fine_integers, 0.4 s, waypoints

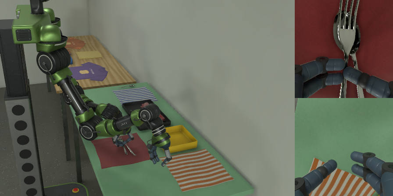R 488 -631 144, -1 0 -100, -53 85 0, 22, tips 0 -20 145, 12 19 147, -12 19 147. L 405 -270 17, 0 9 -100, 100 -4 0, 0, tips 0 8 128, 12 -7 130, -12 -7 130. Base. Camera 43 -1715 1014, 30 86 -43, 95 -31 3
48771,-63058,14425,8704,-30122,3,2158,0,-1961,14510,1151,1911,14650,-1152,1902,14675,40485,-27018,1657,-22165,-21329,-976,0,0,798,12778,1152,-722,12965,-1151,-744,12965,0,0,0

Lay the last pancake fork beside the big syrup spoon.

48769,-63050,14434,8703,-30116,11,2151,0,-1967,14506,1152,1931,14612,-1152,1877,14669,40478,-27016,1689,-22171,-21336,-967,313,0,1199,12829,1151,-1171,12965,-1151,-1144,12967,3,-6,-3
